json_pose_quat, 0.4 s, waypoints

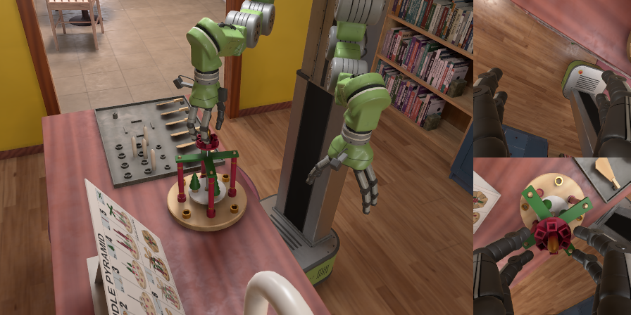R 500 161 266, 1 0 -100, -82 -57 0, 56, tips 18 -36 146, 18 36 147, -18 36 146, -18 -36 146. L 332 498 237, 1 0 -100, 27 -96 0, 126, tips 18 74 147, 18 -74 147, -18 -74 147, -18 74 147. Base. Camera 965 945 879, -47 -64 -61, -83 56 4
{"right": {"position": [0.500, 0.161, 0.266], "rotation": [0.001, -0.886, 0.463, -0.002], "gripper": 0.056, "thumb": [0.018, -0.036, 0.146], "index": [0.018, 0.036, 0.147], "middle": [-0.018, 0.036, 0.146], "ring": [-0.018, -0.036, 0.146]}, "left": {"position": [0.332, 0.498, 0.237], "rotation": [0.001, -0.990, -0.139, -0.003], "gripper": 0.126, "thumb": [0.018, 0.074, 0.147], "index": [0.018, -0.074, 0.147], "middle": [-0.018, -0.074, 0.147], "ring": [-0.018, 0.074, 0.147]}, "base": [0.000, 0.000, 0.000]}

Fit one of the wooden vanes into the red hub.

{"right": {"position": [0.492, 0.098, 0.265], "rotation": [-0.002, -0.726, 0.688, 0.010], "gripper": 0.058, "thumb": [0.018, -0.037, 0.146], "index": [0.018, 0.037, 0.147], "middle": [-0.018, 0.037, 0.146]}}
